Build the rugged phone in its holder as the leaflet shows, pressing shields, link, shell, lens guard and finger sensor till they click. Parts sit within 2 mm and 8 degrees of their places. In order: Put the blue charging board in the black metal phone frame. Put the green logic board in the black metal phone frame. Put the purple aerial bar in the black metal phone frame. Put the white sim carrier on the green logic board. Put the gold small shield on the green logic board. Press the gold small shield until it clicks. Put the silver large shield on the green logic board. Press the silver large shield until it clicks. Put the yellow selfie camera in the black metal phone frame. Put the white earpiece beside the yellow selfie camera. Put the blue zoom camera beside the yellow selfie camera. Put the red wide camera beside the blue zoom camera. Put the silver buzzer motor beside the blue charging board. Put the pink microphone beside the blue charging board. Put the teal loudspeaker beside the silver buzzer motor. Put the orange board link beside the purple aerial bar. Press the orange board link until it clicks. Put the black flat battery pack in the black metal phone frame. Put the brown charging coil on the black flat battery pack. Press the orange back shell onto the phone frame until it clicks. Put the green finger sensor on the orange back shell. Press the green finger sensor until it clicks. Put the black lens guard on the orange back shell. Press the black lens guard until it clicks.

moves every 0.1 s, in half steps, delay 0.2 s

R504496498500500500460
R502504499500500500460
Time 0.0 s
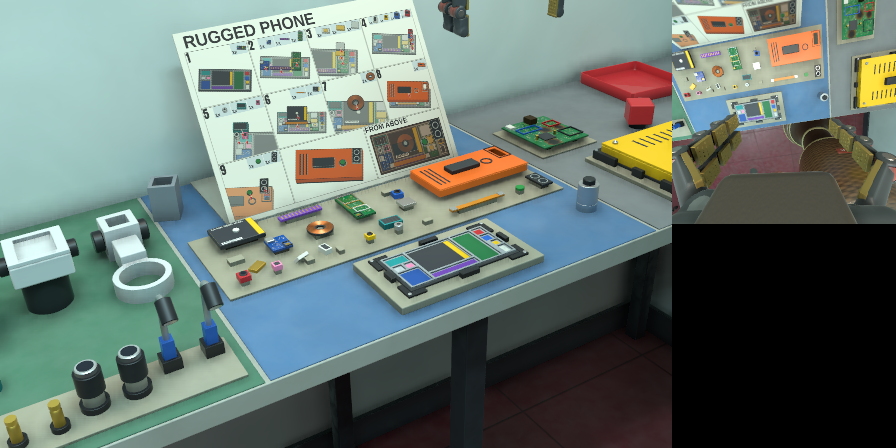C529 R551564487500600499593500537132e616429437

R499514498500500500460
R489532496
R475546493500498500460
R450560491501498502460
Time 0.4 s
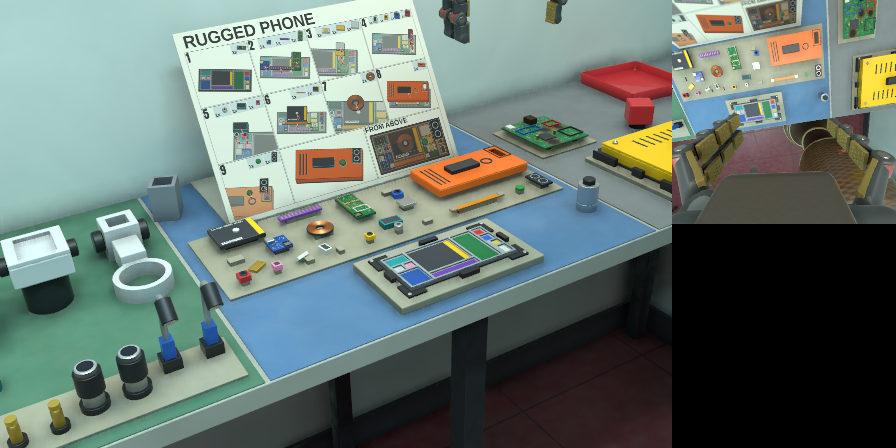C529 R550568487501600499593500537121e613430438

R425566487501496502460
R402568482501496502460
R390566478500494500460
R384564479501494502460
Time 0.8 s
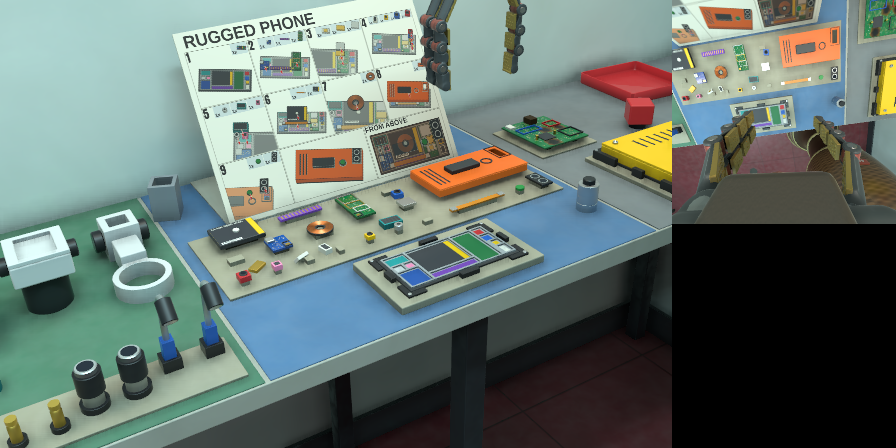C529 R536581484501600499592499539085e599438444

R382562480499494503463
R382560480500494504500
R380558480500494504500
R381560478502494504500
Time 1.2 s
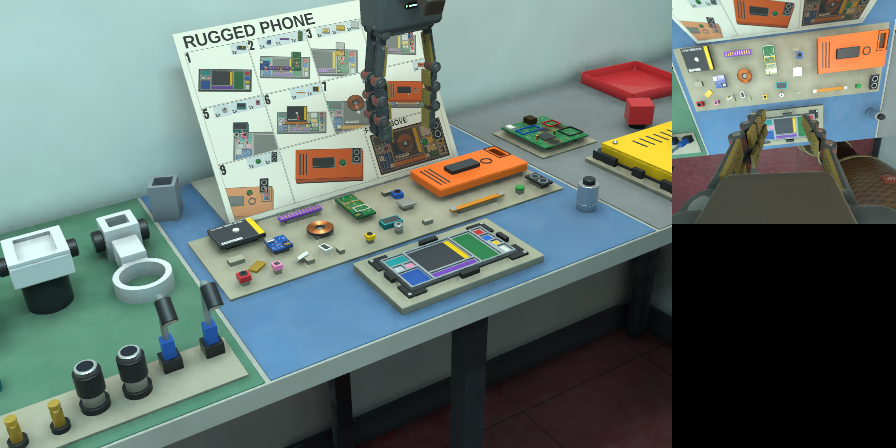C529 R512595480502600499591499542048e579452447

R381564478501494502500
R388570479
R396574482500496504500
R417572486500496504500
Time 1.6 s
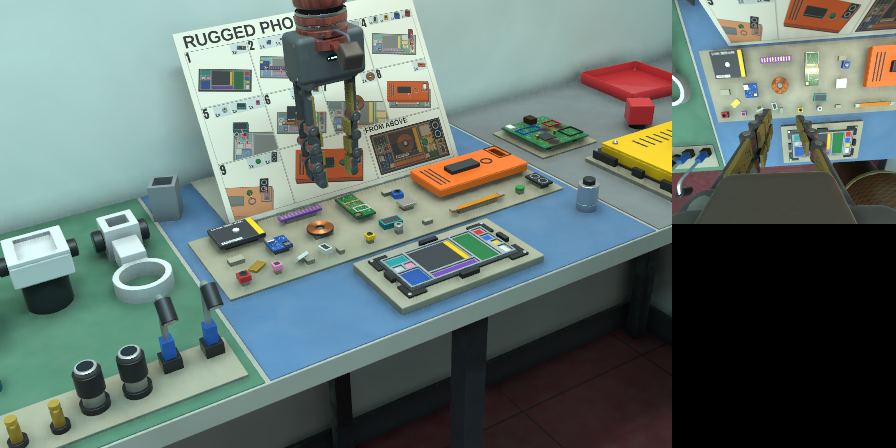C529 R488609476502600499589498546039e561470447

R441568491
R469554494
R486534497
R496514500
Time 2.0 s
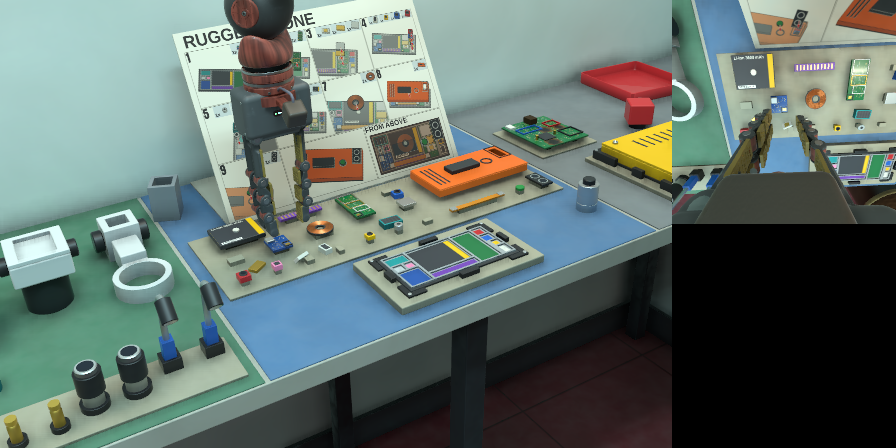C529 R475624474502600499588499547039e551486448

hold
R504498498501498502500
hold
hold
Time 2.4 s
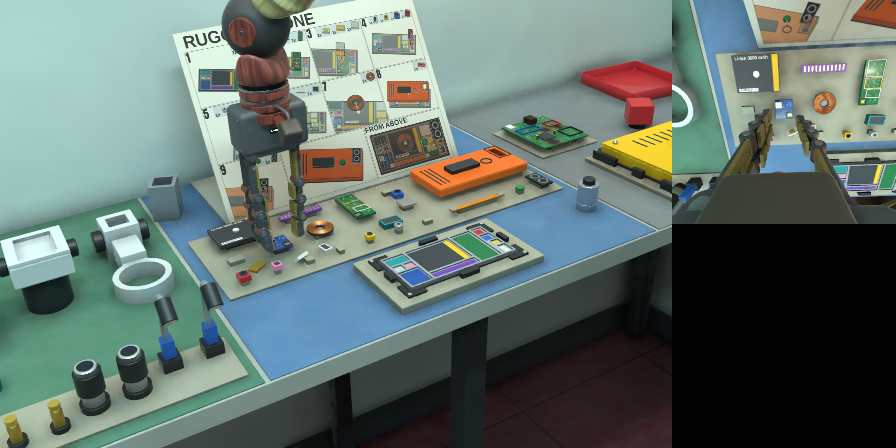C529 R474626474501600499588500548039e550488448

hold
hold
R502492499
R504490498
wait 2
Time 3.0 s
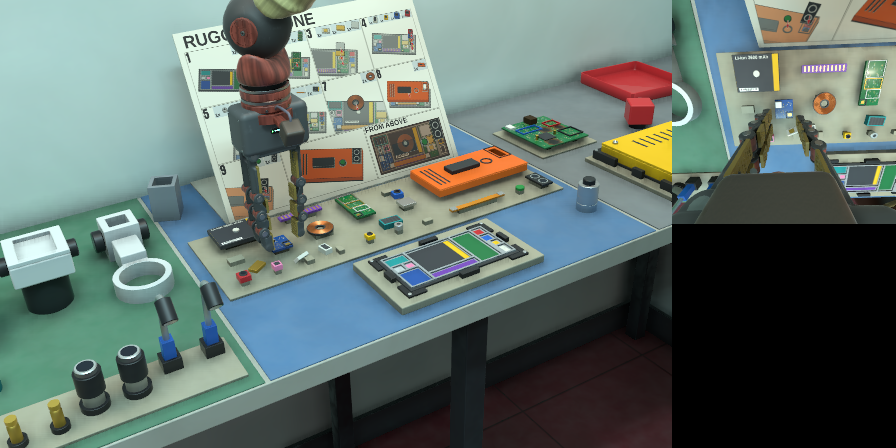C529 R474625474501600500588500548039e551487448

hold
R501504502
R501510502
R503514503500502500500
R503512501
